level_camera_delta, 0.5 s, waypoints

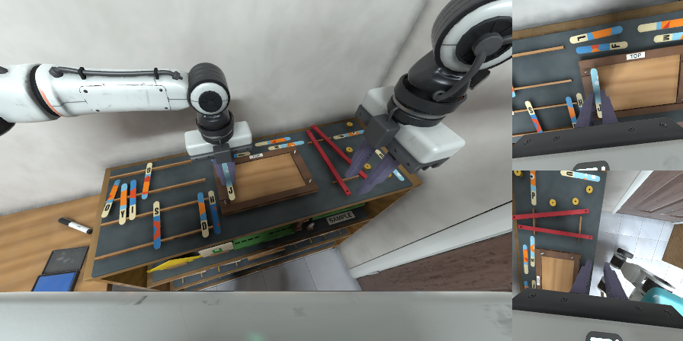R 206 326 210, 0 100 0, 28 0 -96, 30. L -76 431 283, 0 100 0, 96 0 27, 14. Base. Head 0 54. Camera 487, 0 81 58, 100 0 0

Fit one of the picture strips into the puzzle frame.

R500500500 L502504501500500499486 B500500500 E499500
